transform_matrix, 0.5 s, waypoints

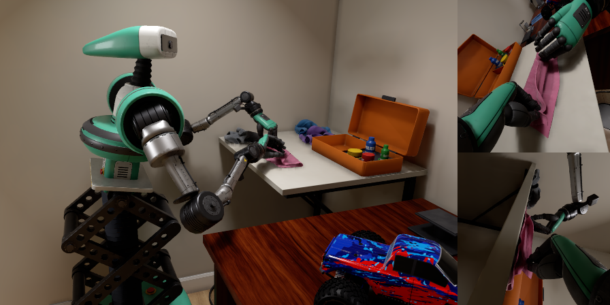R 577 -57 45, 95 0 -30, 8 96 26, 0, tips 15 42 125, 23 51 126, 5 46 125, -12 46 122, -28 49 110. L 592 101 29, 4 0 -100, -55 84 -2, 0, tips 14 -42 125, 22 -53 127, 4 -47 124, -13 -47 122, -27 -49 109. Base. Camera -102 -1298 498, 33 89 -31, 94 -35 1
right matrix: -0.291 0.084 0.953 0.577 0.274 0.962 -0.002 -0.057 -0.917 0.260 -0.303 0.045; gripper: 0.000; thumb: 0.015 0.042 0.125; index: 0.023 0.051 0.126; middle: 0.005 0.046 0.125; ring: -0.012 0.046 0.122; little: -0.028 0.049 0.110
left matrix: -0.837 -0.546 0.039 0.592 -0.546 0.838 -0.001 0.101 -0.032 -0.022 -0.999 0.029; gripper: 0.000; thumb: 0.014 -0.042 0.125; index: 0.022 -0.053 0.127; middle: 0.004 -0.047 0.124; ring: -0.013 -0.047 0.122; little: -0.027 -0.049 0.109
base: 0.000 0.000 0.000

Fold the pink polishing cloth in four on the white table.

right matrix: -0.291 0.093 0.952 0.574 0.266 0.964 -0.013 -0.057 -0.919 0.249 -0.306 0.044; gripper: 0.012; thumb: 0.015 0.028 0.124; index: 0.022 0.065 0.127; middle: 0.004 0.062 0.126; ring: -0.013 0.069 0.124; little: -0.029 0.070 0.110
left matrix: -0.837 -0.546 0.039 0.593 -0.546 0.838 -0.001 0.101 -0.032 -0.022 -0.999 0.030; thumb: 0.016 -0.057 0.119; index: 0.020 -0.041 0.123; middle: 0.004 -0.045 0.124; ring: -0.013 -0.048 0.122; little: -0.027 -0.050 0.109
